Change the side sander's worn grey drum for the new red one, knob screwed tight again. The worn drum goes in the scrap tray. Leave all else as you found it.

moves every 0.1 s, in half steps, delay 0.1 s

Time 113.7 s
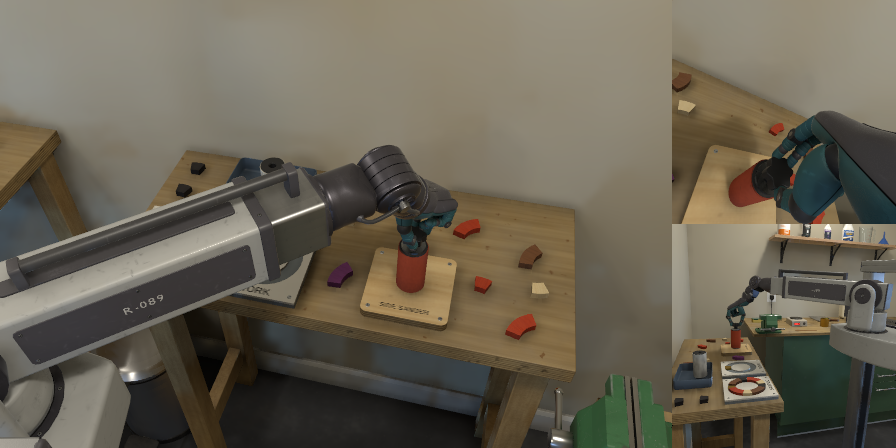C545 R527680429499600500570500571022t503526620i526563622m499562621r492529569l484530560e488630396

R498498504498554498500i494479492m506484492r500499496
R498498502498554498500t525541478r500500496l500501499
R496498502498554500500t528540479l500501499
R494498502498556500500t530538481i495481493
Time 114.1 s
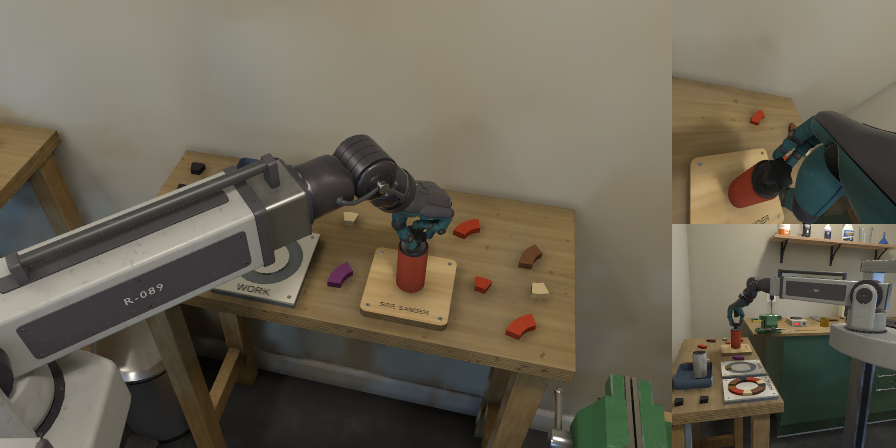C545 R528680429500600501589500546021t499528619i525565622m505564621r492528566l483531557e483630400

R492498506498556500500t519533485i498483495m500485493r500501498
R490496514500554500500t516530486m500489495r500501498
R492496516500554500500t516526488i499484495m500491496
R492496514498552500500t518524490i497485496m499491496
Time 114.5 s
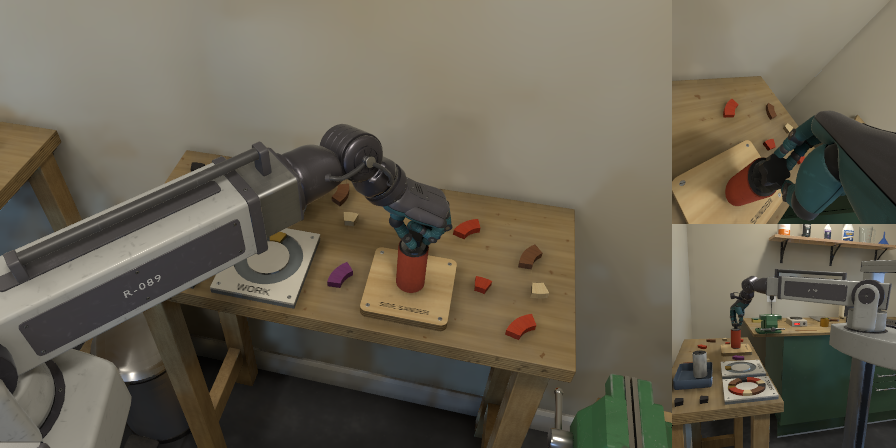C545 R528680427500600501600500504012t498535617i525564622m506561620r492529564l483531557e479630409

R490496514498552502500t519521491i497487496
R490496514498552502500t520518493m500491496
R492496514498554502500t521514495i497488496m500491496
R492496512498554502500t522511497i497489497m500491496
